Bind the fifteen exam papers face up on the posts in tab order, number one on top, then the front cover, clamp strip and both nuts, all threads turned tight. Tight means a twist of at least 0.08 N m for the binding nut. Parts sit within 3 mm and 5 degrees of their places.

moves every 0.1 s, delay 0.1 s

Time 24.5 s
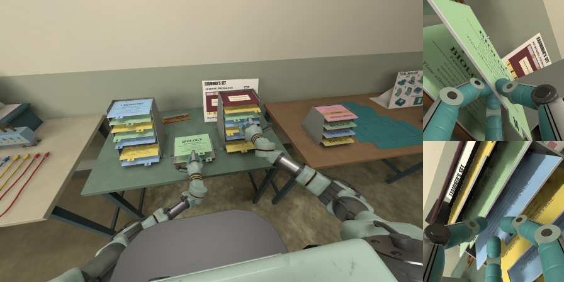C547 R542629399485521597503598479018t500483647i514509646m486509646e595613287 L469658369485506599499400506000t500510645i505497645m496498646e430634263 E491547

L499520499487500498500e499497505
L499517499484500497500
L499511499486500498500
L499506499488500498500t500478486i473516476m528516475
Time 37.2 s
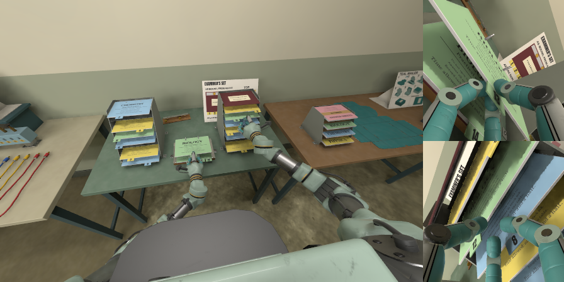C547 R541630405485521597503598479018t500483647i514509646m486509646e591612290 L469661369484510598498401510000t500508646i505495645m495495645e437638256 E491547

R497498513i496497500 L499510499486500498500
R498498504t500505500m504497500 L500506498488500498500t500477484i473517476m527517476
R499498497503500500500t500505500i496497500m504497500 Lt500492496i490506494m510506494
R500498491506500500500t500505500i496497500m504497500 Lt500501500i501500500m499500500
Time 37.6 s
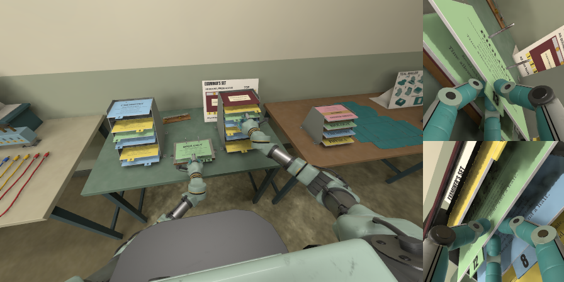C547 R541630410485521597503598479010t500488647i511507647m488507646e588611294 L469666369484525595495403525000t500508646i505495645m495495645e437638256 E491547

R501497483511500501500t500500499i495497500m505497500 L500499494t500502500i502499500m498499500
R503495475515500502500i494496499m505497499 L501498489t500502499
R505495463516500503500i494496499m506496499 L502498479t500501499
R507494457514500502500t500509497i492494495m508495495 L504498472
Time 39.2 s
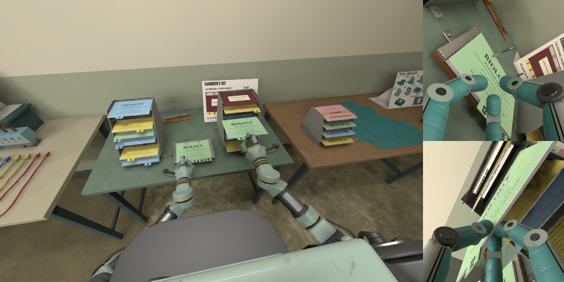C547 R538627371485499599499600501000t500491646i505504646m495504646e588632256 L455656358485526595495404526017t500517647i515492647m486492647e422640245 E491547

R430498486 L439465515
R429497486 L440465514503500501500
R429498486 L440465514503501501500
R430499487 L439469514
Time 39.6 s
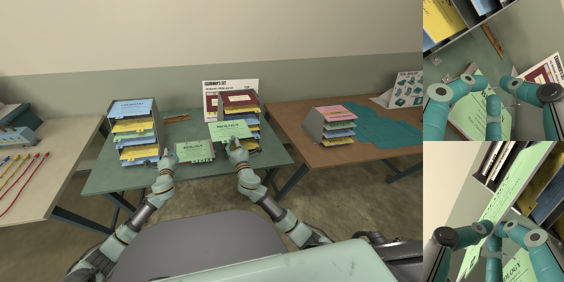C547 R518627367485499599499600501000t500491646i505504646m495504646e573638256 L436645363484524596496403524017t500517647i515492647m486492647e408635247 E491547

R431501488 L437475514502500500500
R435508489 L434484512
R439517489499500500500 L433492509501500500500
R446530489498500499500 L433498507
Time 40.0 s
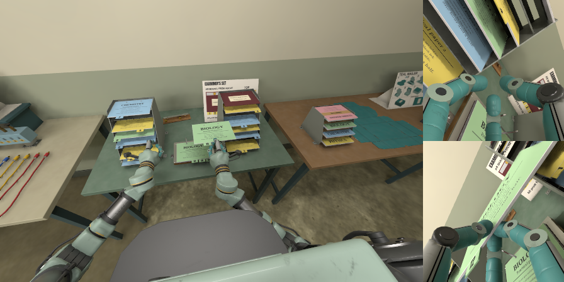C547 R499628364485498599499600501000t500491646i505504646m495504646e555642257 L419638367485522596496402521017t500517647i515492647m486492647e393628249 E491547

R451541489e463500501 L437501506
R457547490497499499500e473497509 L448502504
R461548492497499500500e481495519 L461501503
R470540494e486494522 L478500502
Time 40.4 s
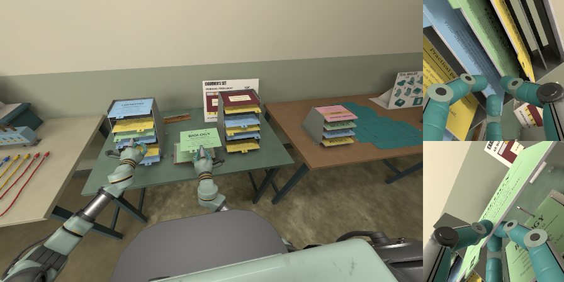C547 R480640361485501599500600499000t500491646i505504646m495504646e542642256 L397637371485521597496402521017t500517647i515492647m486492647e382620247 E491547

R478530495e490494521 L489499500
R488518496499500500500e494496515
hold
hold
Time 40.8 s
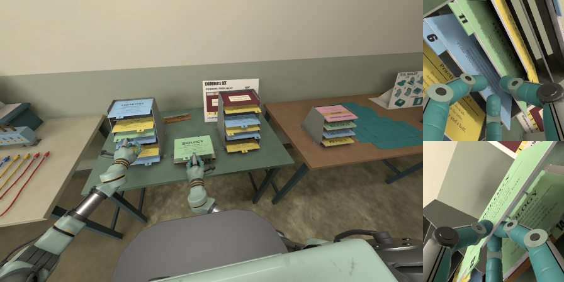C547 R471651359485503599500600497000t500491646i505504646m495504646e538641262 L390638371485521597497402521017t500517647i515492647m486492647e380618247 E491547

hold
hold
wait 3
R502498500 L503499500
R503498500 L504499500
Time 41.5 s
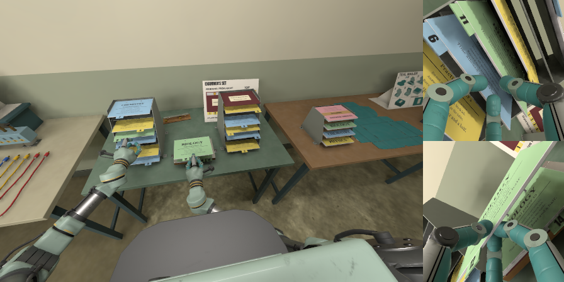C547 R471652359485504599500600497000t500491646i505504646m495504646e538641262 L390638371485521597497402521017t500517647i515492647m486492647e380618247 E491547

hold
hold
hold
hold
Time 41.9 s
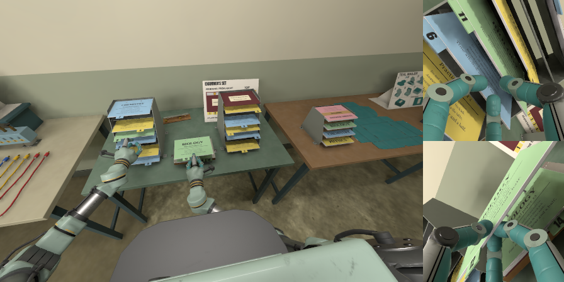C547 R471652359485504599500600496000t500491646i505504646m495504646e539641263 L391638371485521597497402521017t500517647i515492647m486492647e380618247 E491547

R500500503
R500501508
R498502516501501500500
R498503522 L501498499
R497504522
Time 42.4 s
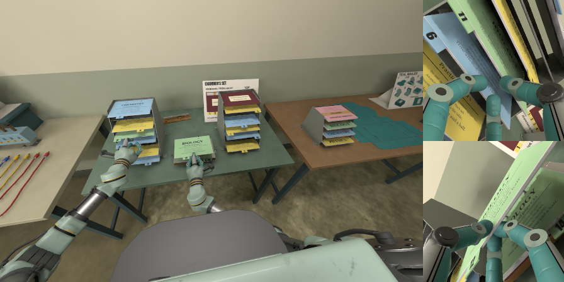C547 R470653362485503599500600497000t500491646i505504646m495504646e538640264 L391638371485521597497402521017t500517647i515492647m486492647e380618247 E491547

R498505518
R499506512
R500507506
R501505502
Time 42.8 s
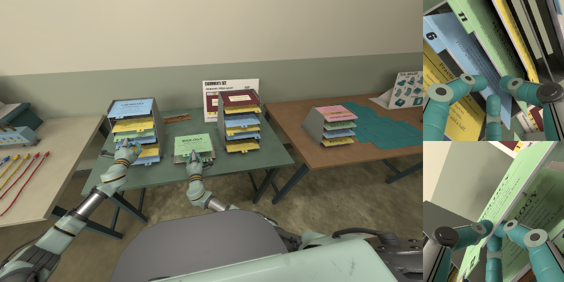C547 R470655368486503599500600497000t500491646i505504646m495504646e535638269 L391638371485521597496402521017t500517647i515492647m486492647e380618247 E491547

R501504500
hold
hold
hold
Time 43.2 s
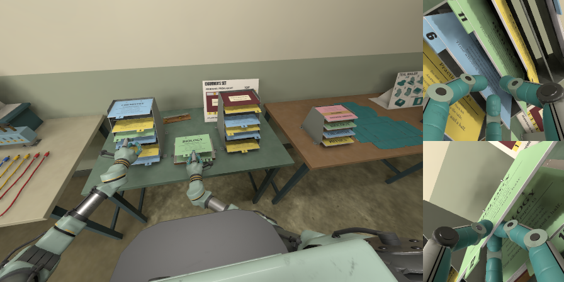C547 R470657369486503599501600497000t500491646i505504646m495504646e534638270 L391638371485521597497402521017t500517647i515492647m486492647e380618247 E491547

hold
R501502499499500500500 L501498504
R501506499497500500500 L499498510
R501512499494500499500 L498498520
R501516499490500499500 L496498527
R501517499487500498500 L496499527
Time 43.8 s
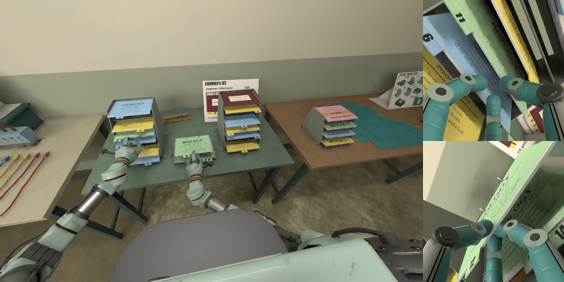C547 R470658369486505599501600495000t500491646i505504646m495504646e533638270 L391638373485521597496402521017t500517647i515492647m486492647e381618249 E491547

R501514500485500498500 L497499522t500496500i496502500m504502500
R501509499486500498500 L499498513t500495500i495503500m505503500
R501505499489500498500t500524484i473483475m527483476 Lt500495500
Rt500508496i490494494m510494494 L502497498503500500500t500495500i495503500m505503500
